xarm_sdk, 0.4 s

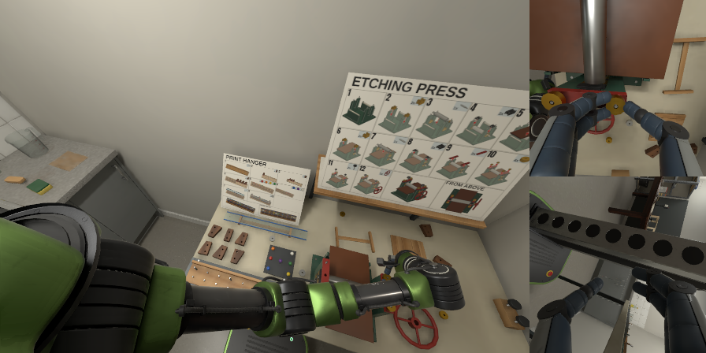R 46 -308 824, -48 82 -31, -41 10 91, 39, tips 0 -29 145, 12 28 146, -12 28 146. L 372 -342 1054, -1 0 -100, 100 -3 -1, 15, tips 0 16 143, 12 -17 145, -12 -15 145. Base. Camera 107 16 1776, 62 17 -77, 26 -97 0
right.set_servo_cartesian([45.7, -308.0, 823.8, 108.7, 17.0, -143.9])
right.set_gripper_position(265)
right.move_thumb(0.0, -28.8, 145.0)
right.move_index(11.5, 27.6, 146.3)
right.move_middle(-11.5, 27.6, 146.4)
left.set_servo_cartesian([371.8, -341.7, 1053.6, -179.7, -0.1, 88.5])
left.set_gripper_position(99)
left.move_thumb(0.0, 16.0, 142.7)
left.move_index(11.5, -16.6, 145.1)
left.move_middle(-11.5, -15.1, 144.6)
base.move(0.0, 0.0, 0.0)

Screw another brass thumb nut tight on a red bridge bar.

right.set_servo_cartesian([45.5, -307.8, 823.9, 108.8, 17.1, -143.9])
right.set_gripper_position(267)
right.move_thumb(0.0, -28.9, 145.0)
right.move_index(11.5, 27.4, 146.2)
right.move_middle(-11.5, 27.5, 146.3)
left.set_servo_cartesian([371.4, -341.4, 1054.8, -180.3, -0.1, 70.1])
left.set_gripper_position(0)
left.move_thumb(0.0, -11.0, 127.9)
left.move_index(11.5, 5.8, 135.4)
left.move_middle(-11.5, 5.0, 135.6)
base.move(-0.1, 0.1, 0.0)
